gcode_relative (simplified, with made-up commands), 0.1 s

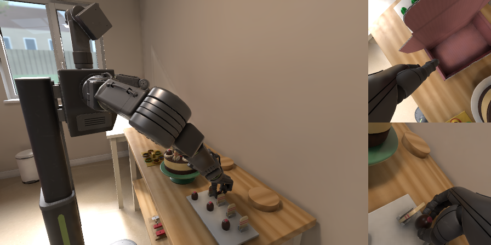R 405 -404 28, 0 -1 -100, 99 12 0, 21, tips 12 22 104, 20 57 105, 5 56 105, -8 34 53, -18 33 48. L 454 305 211, -6 -71 -71, -7 -70 71, 11, tips 58 -74 73, 25 -94 100, 5 -101 106, -16 -95 100, -35 -81 87. Base. Camera -48 -823 486, 55 79 -27, 82 -57 0

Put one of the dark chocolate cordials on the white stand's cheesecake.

T1 G91 G1 X0.0 Y-0.1 Z5.2 A0.0 B0.0 C0.0 S6.3
T2 G91 G1 X0.0 Y0.0 Z0.0 A0.0 B0.0 C0.0 S10.8
